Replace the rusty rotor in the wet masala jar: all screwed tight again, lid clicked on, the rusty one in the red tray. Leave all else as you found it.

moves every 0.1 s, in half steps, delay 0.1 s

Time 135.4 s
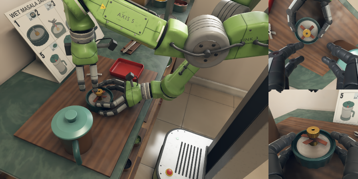C546 R480632367404526499499500600076t518454647i518546646m482554646r482447646e586567406 L472606361500600499515500401048t519535647i518472647m482471647r482528647e547558349

L509536529500568500500t500498500i500501500m500501500r500499500
L506530515500550500500t500498500m500499500
L505520507500530502500
L504508502500514502500
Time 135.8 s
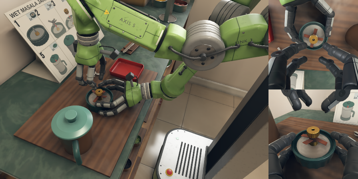C546 R480632367404526499499500600076t518454647i518546646m482554646r482447646e586567406 L474612368500600500468500405034t519528647i518477646m482477646r482523646e548562351

Lr500501500
hold
hold
hold
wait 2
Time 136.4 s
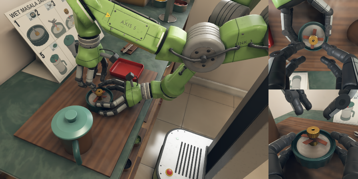C546 R480632367404526499499500600076t518454647i518546646m482554646r482447646e586567406 L474614368500600500462500407036t519526647i518474647m482474646r482526647e549563351

Rt500484500i500514500
Rt500490502i500510501
Rt500491502i500509501
Rt500493501i500507501
Rt500491500i500507501
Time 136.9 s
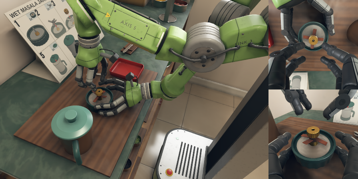C546 R480632367404526499498500600099t518443648i518557647m482554646r482447646e586567406 L474614368500600500462500407036t519526647i518474647m482474646r482526647e549563351

Rt500489499i500508500
Rt500489498i500508499
hold
hold
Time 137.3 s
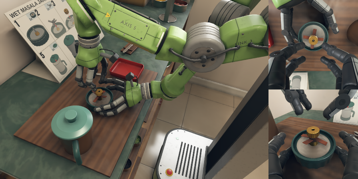C546 R480632367404526499498500600122t519429647i518567648m482554646r482447646e586567406 L474614368500600500462500407036t519526647i518474647m482474646r482526647e549563351

hold
hold
R502500502 L502504502
R502504502 L502512502500502500500
R502506502e500508502 L502522502500506500500
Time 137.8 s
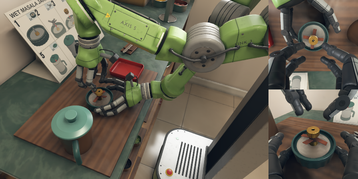C546 R480632367403526499498500600126t519427646i518569647m482554646r482447646e586567406 L474614368500600500462500407036t519526647i518474647m482474646r482526647e549563351

R502510502 L502530502500508500500
R502512502 L502532502500508500500
R504514504 L502530502500508500500
R504516504 L500524502500506500500
